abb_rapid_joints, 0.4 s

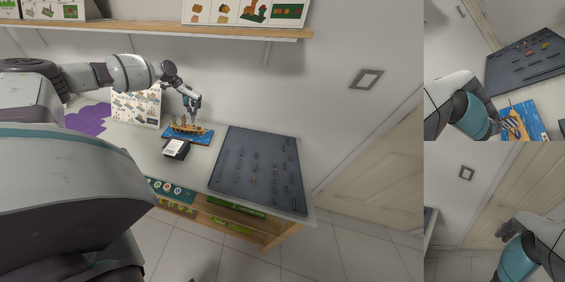R joints 109 56 -51 119 -108 102 -127, 648 -246 496, 0 0 -100, 100 0 0, 119, tips 21 -14 152, 30 130 154, 6 130 155. L joints 89 92 -75 88 125 -58 -61, 581 660 182, 0 -3 -100, -73 69 -2, 0, tips 21 -45 153, 25 -63 155, 9 -55 80. Torso joints 474. Base. Head 48 44. Camera 174 61 640, 49 53 -69, 74 -68 0
T_ROB_R: MoveAbsJ [108.8,56.2,-50.9,118.8,-108.1,102.3,-127.0], vmax, fine, tool0;
T_ROB_R: g_MoveTo 119.0;
T_ROB_R: Set_thumb [21.3,-13.6,151.9];
T_ROB_R: Set_index [30.0,129.6,153.6];
T_ROB_R: Set_middle [5.7,130.3,154.5];
T_ROB_L: MoveAbsJ [88.6,92.1,-75.4,87.5,125.2,-57.6,-60.6], vmax, fine, tool0;
T_ROB_L: g_MoveTo 0.0;
T_ROB_L: Set_thumb [21.3,-44.6,153.3];
T_ROB_L: Set_index [25.3,-62.8,154.5];
T_ROB_L: Set_middle [9.0,-55.3,80.4];
Set_torso [474.5];
Set_base [0.0,0.0,0.0];
Set_head [47.5,44.0];

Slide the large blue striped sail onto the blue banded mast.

T_ROB_L: MoveAbsJ [88.3,92.0,-75.7,87.5,125.4,-57.2,-60.9], vmax, fine, tool0;
T_ROB_L: Set_thumb [22.3,-51.7,151.3];
T_ROB_L: Set_index [25.4,-59.3,153.4];
T_ROB_L: Set_middle [9.0,-54.8,80.7];
Set_base [0.1,0.1,0.0];
